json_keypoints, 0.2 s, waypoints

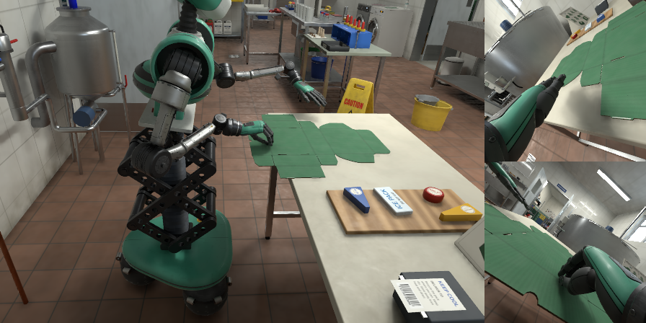R 365 -42 799, 62 6 -78, 78 7 62, 0, tips 15 42 123, 21 51 125, 4 49 125, -12 51 122, -28 53 109. L 599 306 809, 15 -22 -96, -55 79 -27, 29, tips 56 -104 74, 27 -143 97, 4 -153 102, -18 -144 98, -40 -122 85. Base. Camera 153 -1278 1402, 8 87 -49, 100 -7 3
{"right": {"points": [290.7, -49.1, 892.4, 357.3, -43.1, 792.3, 372.9, -41.8, 804.7], "thumb": [14.7, 41.7, 123.3], "index": [21.4, 51.1, 125.5], "middle": [3.9, 49.3, 125.2], "ring": [-12.4, 51.0, 121.9], "little": [-27.5, 52.8, 109.3]}, "left": {"points": [581.7, 333.0, 924.9, 585.7, 325.8, 802.6, 613.1, 286.8, 815.8], "thumb": [55.9, -103.9, 74.3], "index": [26.7, -143.4, 97.2], "middle": [3.8, -153.3, 101.9], "ring": [-17.8, -144.4, 97.7], "little": [-39.7, -122.4, 85.1]}, "base": [0.0, 0.0, 0.000]}

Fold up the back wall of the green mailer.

{"right": {"points": [294.9, -49.2, 878.0, 361.3, -43.2, 777.7, 376.9, -41.9, 790.1], "thumb": [16.1, 49.6, 120.8], "index": [20.7, 45.3, 123.5], "middle": [4.1, 48.1, 124.8], "ring": [-12.4, 51.7, 121.9], "little": [-27.7, 53.1, 109.3]}, "left": {"points": [589.3, 332.3, 879.8, 594.4, 323.8, 757.7, 621.2, 284.6, 771.6], "thumb": [55.9, -104.4, 74.1], "index": [26.6, -143.6, 97.0], "middle": [3.9, -153.4, 101.7], "ring": [-17.6, -143.7, 98.4], "little": [-39.8, -122.4, 85.1]}, "base": [0.7, 0.0, 0.000]}
